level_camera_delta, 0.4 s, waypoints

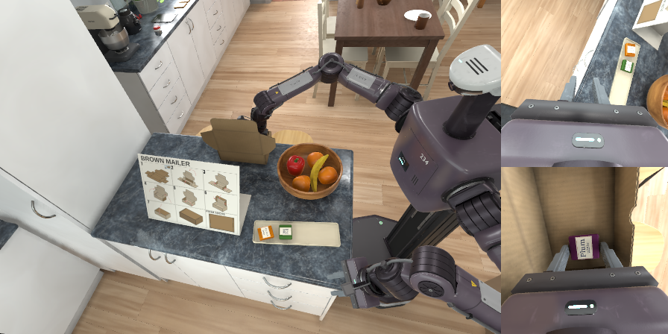R -95 943 866, -20 98 5, 23 0 97, 61. L 132 803 186, -51 85 15, -11 -24 97, 30. Base. Camera 1885, -10 79 61, 99 13 0

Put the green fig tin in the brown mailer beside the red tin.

R501501499500500500511 L500500500 B500500500
